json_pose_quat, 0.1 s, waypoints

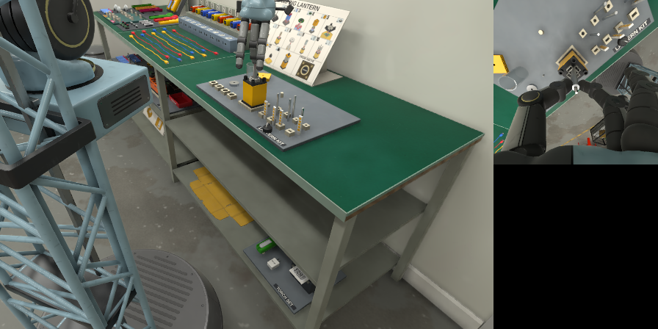R 599 -205 982, -8 -1 -100, -99 -14 8, 7, tips 0 -17 175, 30 95 176, 0 13 177, -30 98 176. Camera -335 -523 1288, 75 27 -60, 36 -93 2
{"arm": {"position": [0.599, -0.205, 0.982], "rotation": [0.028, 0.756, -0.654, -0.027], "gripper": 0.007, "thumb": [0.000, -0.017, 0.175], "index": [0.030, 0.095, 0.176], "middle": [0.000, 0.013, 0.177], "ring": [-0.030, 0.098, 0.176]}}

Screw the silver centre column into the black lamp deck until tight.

{"arm": {"position": [0.599, -0.205, 0.983], "rotation": [0.015, 0.418, -0.908, -0.037], "gripper": 0.000, "thumb": [0.000, 0.007, 0.162], "index": [0.030, 0.095, 0.175], "middle": [0.000, -0.024, 0.155]}}
